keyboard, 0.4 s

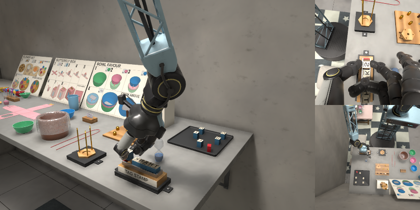R -85 338 654, -37 86 34, 59 -7 81, 17, tips 0 -26 174, 30 91 178, 0 15 178, -30 -25 119. Base. Camera 423, 0 29 96, 100 1 0

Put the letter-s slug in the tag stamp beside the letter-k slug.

> d2 f3 w1 e1 x15
